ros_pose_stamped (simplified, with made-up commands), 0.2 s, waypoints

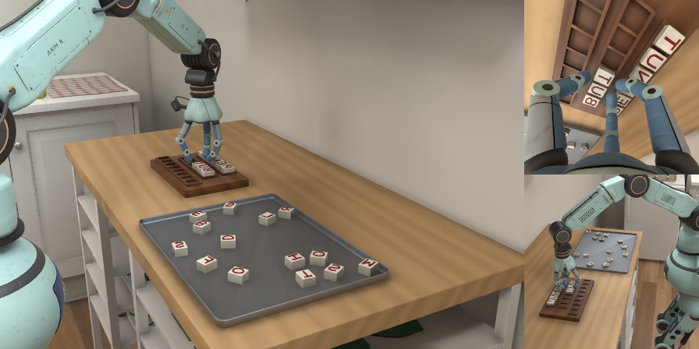R 515 351 941, -1 0 -100, 100 -4 -1, 32, tips 0 -41 147, 13 8 146, -13 8 147. Base. Camera 1 -952 1377, 43 84 -33, 89 -46 -1
pose: {position: {x: 0.5148, y: 0.3508, z: 0.9411}, orientation: {x: -0.720, y: -0.694, z: 0.002, w: 0.002}}
gripper: {position: 0.0317}
thumb: {thumb_x: 0.0000, thumb_y: -0.0412, thumb_z: 0.1467}
index: {index_x: 0.0130, index_y: 0.0079, index_z: 0.1462}
middle: {middle_x: -0.0130, middle_y: 0.0077, middle_z: 0.1466}
base: {forward: 0.0000, left: 0.0000, turn_left: 0.000}

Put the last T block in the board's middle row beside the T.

pose: {position: {x: 0.5119, y: 0.3183, z: 0.9562}, orientation: {x: -0.749, y: -0.663, z: 0.002, w: 0.002}}
gripper: {position: 0.0314}
thumb: {thumb_x: 0.0000, thumb_y: -0.0410, thumb_z: 0.1466}
index: {index_x: 0.0129, index_y: 0.0074, index_z: 0.1462}
middle: {middle_x: -0.0128, middle_y: 0.0082, middle_z: 0.1465}
base: {forward: -0.0002, left: -0.0002, turn_left: 0.000}
